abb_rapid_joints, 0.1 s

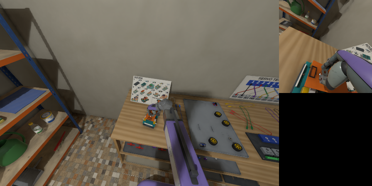R joints -8 83 66 33 -63 -64, 628 182 926, 1 0 -100, 47 88 0, 18, tips 15 29 122, 24 61 123, 6 64 123, -8 29 64, -17 31 56. Torso joints 691. Base. Camera 40 186 1680, 75 13 -65, 17 -99 0
MoveAbsJ [-8.0,83.2,66.4,33.1,-63.2,-64.1], vmax, fine, tool0;
g_MoveTo 18.4;
Set_thumb [15.0,29.2,121.8];
Set_index [23.6,61.2,122.6];
Set_middle [6.5,64.1,122.8];
Set_ring [-7.8,29.0,64.1];
Set_little [-16.7,31.0,56.2];
Set_torso [690.9];
Set_base [0.0,0.0,0.0];

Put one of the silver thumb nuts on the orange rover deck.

MoveAbsJ [-8.0,82.8,67.3,33.2,-62.8,-64.3], vmax, fine, tool0;
g_MoveTo 3.3;
Set_thumb [15.9,38.7,119.3];
Set_index [23.0,58.6,122.5];
Set_middle [6.3,58.1,120.8];
Set_ring [-8.1,29.2,62.9];
Set_little [-16.2,31.0,57.1];
Set_base [-0.2,0.2,0.0];
